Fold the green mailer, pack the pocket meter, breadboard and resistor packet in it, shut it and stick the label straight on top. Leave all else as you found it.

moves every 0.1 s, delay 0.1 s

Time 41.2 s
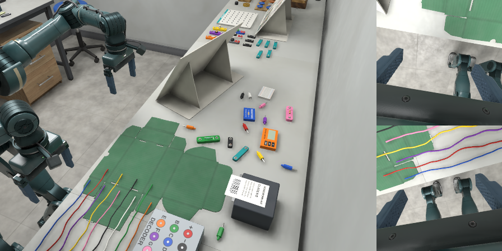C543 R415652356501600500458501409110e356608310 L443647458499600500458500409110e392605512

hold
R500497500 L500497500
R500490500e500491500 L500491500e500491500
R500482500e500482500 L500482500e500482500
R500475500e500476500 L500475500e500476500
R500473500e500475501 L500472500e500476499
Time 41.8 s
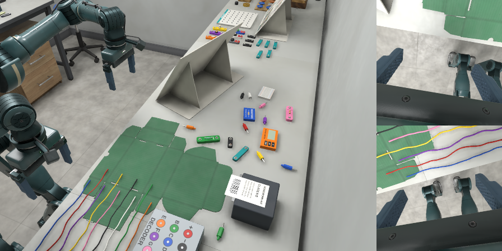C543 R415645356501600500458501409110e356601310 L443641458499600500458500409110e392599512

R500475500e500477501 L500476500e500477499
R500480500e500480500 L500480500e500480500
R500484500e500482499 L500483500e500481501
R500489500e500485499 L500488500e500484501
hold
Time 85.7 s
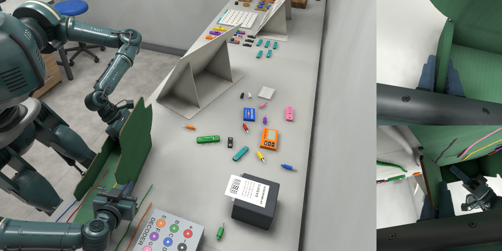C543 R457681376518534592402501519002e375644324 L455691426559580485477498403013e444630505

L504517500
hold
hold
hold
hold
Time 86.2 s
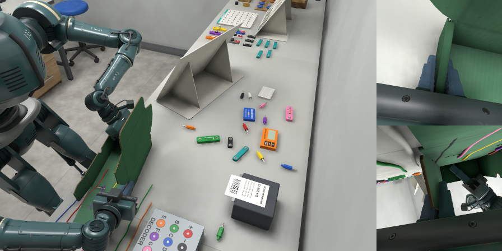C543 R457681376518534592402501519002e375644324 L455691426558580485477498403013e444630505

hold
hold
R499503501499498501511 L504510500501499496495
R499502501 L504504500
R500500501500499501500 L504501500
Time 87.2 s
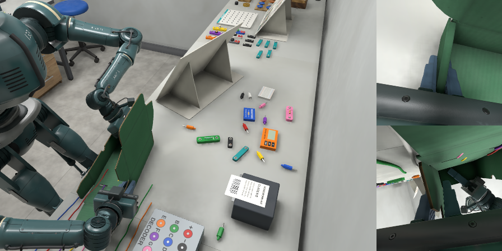C543 R457682377516538591402500517013e375643323 L457690429561578486478500402009e444629507

R503501504492500502500 L508502529
R504500506491499502500 L509502532
R504500506490499502500 L509502533
R504500506490499501500 L509502534
R504502505489497496500 L509502534e489493532
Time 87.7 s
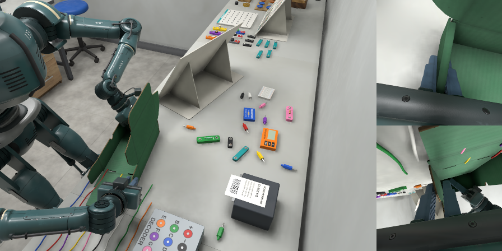C543 R459681380514554583401499516013e378639323 L462690446561578486478500402009e440625525

R505503506487492488500 L509502532e489491530
R506506506483484474500 L509502530
R507508507481477464500 L508502528
R507507505482476464500 L507502524
R506505504485480470500e499498499 L505502519
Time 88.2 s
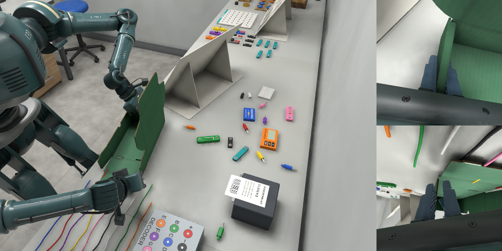C543 R462684383520569570412544482013e380638323 L466690460561578486478499402009e434622539

R504504502492489483500 L503504511
R502502501497496494500 L502506505
hold
L501506502
hold
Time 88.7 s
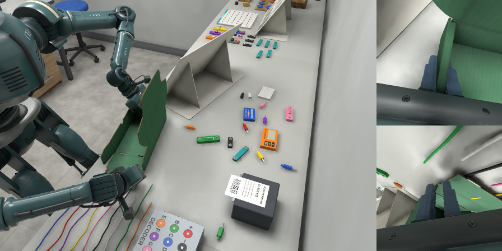C543 R463685384524571566422555470013e379637323 L467691462560579486478499402009e433621541

R500500500
hold
hold
R500500500
hold
R500500501
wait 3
R504502502495493489500
R507503504490486478500
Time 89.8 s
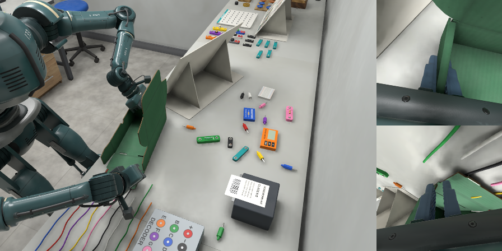C543 R463685384526571565426558466013e379637323 L467691462560579486478499402009e433621541

R509503506487482473500
R509503506487482472500
R509503509487482472500
R508503514487483474500e500503501
R501503525491489482500e504502503
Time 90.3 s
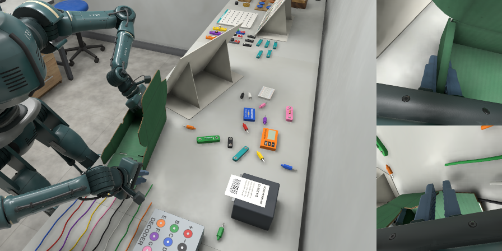C543 R467686387539570559470571436013e378639323 L467691463560579486478499402009e433621541

R492504533495495490500
R478503533497499496500
R469501530497501498500
R474501536496503498500
R487501541495504498500
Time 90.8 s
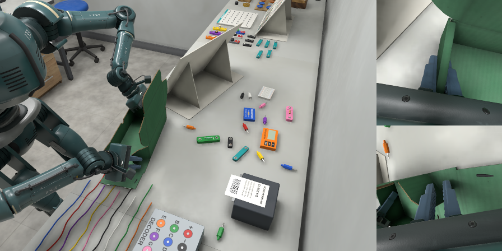C543 R458687405547570554485567427013e378641324 L467691463560579486478500402009e433621541

R504501542495504498500
R517501537495503497500
R523500527495502497500
R523500516496502498500
R515500507
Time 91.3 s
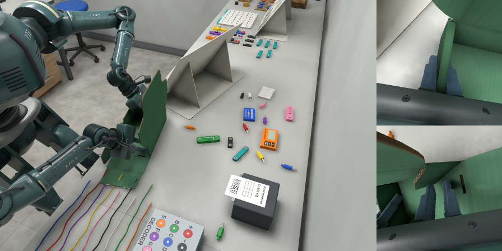C543 R464687421552572546483561423013e388648335 L467691463560579487478500402009e433621541

R503501500
R487500488502499501500
R474500477505498502500e475491472
R473499465505497503500
R478499458504496505500
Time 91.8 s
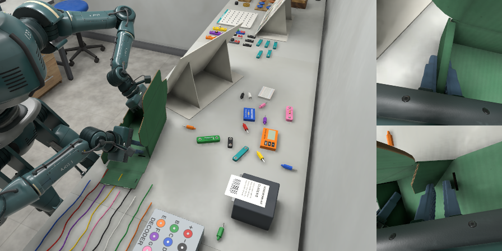C543 R459687416551571549483563424013e386647332 L467691463560579487478500402009e433621541

R472497457501492511500
R461497461498488518500
R451496468495484524500
R444496477494482526500
R439496496495486520500
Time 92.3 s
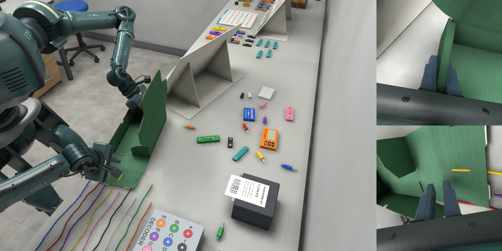C543 R437686395514583553481555419013e372633318 L467691463560579486478500402009e433621541

R439498517497492512500
R449501539
R465501550499499502500e520510512
R494504547
R518507532
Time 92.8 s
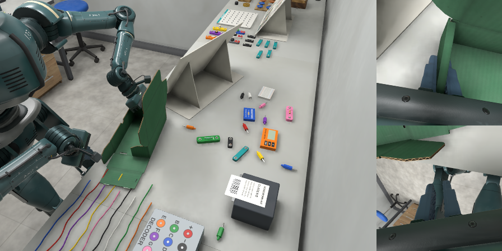C543 R416686413502586551481550416013e377635321 L467691463560579486478500402009e433621541

R527507504
R526504479
R529502468
R534501471
R540501484497499502500
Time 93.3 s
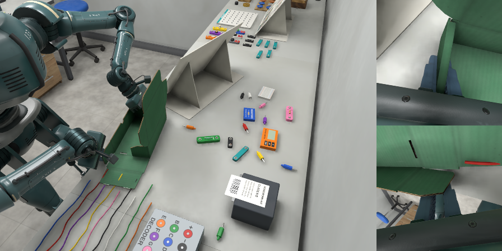C543 R431688406501586551481551416013e380636322 L467691463560579486478500402009e433621541

R543501498494499503500
R540501516492499504500
R531501528490499504500e546494538
R517501538489499505500
R505500541489499505500
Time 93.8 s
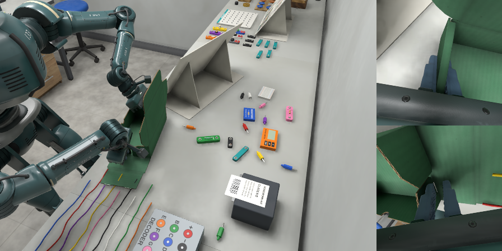C543 R448688415493592539480536409013e401634339 L467691463560579487479500402009e433621541

R494501535491499504500
R489501525493499502500
R492501513496500501500
R498500503500500500500
R507500486504501499500
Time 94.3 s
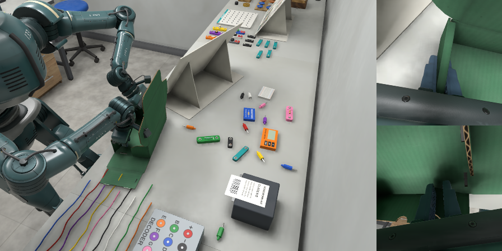C543 R445688426489595529480526406013e408633349 L467691463560579486478500402009e433621541

R513500472507501497500
R509498462509501496500
R501496460509501496500
R495494464507501497500
R493493472504500498500e478494476
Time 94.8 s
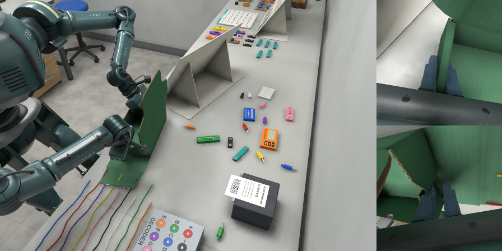C543 R447686408495591542480540411013e396634334 L467691463560579486478500402009e433621541

R496494484
hold
hold
R500501500
hold
R500501500500500500487
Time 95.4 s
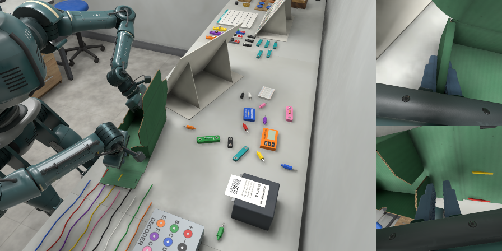C543 R446685404496590543481541411013e393633330 L467691463560579486478500402009e433621541

L500504498
L500502495
L499501493
L499500493499499498500
L499501496498499498500
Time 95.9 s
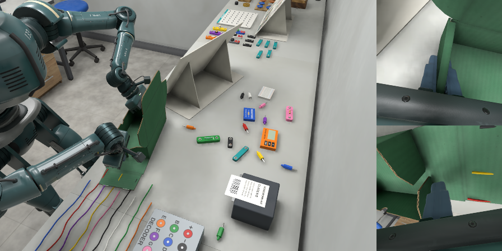C543 R446685404496590543481541411000e393633330 L466691461560579486478500402009e434622540

R499498498501501499500 L500501499497499499500
R494493485509503495500 L500501500496500500500
R489489469517505490500 L500501500495500500500
R485487453520505488500 L500501501495500500500
R484489447519505489500 L500501500495500500500
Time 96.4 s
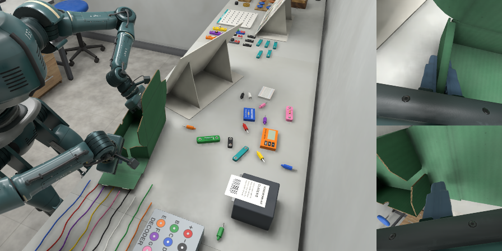C543 R443682396507583556481556419000e375633319 L466690461560578482479494402009e432622542

R485500445512503493500 L500501500
R488513450 L500501500
R495523475
R501526503
R505517524e514510506
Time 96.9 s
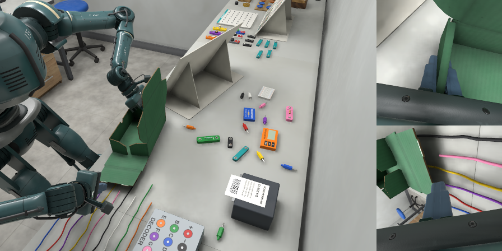C543 R437684374515573567484568429000e359631313 L466690461559578480479491403009e431622543

R508502529e516505505
R510485524499501499500e515498503 L500502500501500499500
R512474519499502499500 L500502499503500498500
R514469516496503498500 L499503497503501498500
R517470516493504496500 L499504496503501498500e506499492
